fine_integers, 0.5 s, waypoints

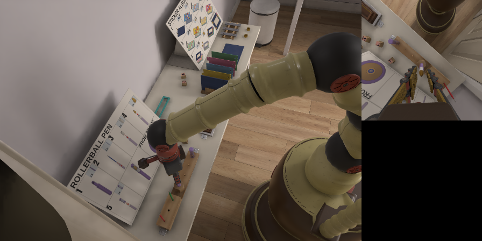R 473 326 140, 1 1 -100, -83 55 0, 28. Camera 180 545 997, 39 -40 -83, -82 -56 -11
47301,32583,14024,-14779,27618,44,2815

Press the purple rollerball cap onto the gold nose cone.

47209,32016,17721,-20169,23890,-47,3212
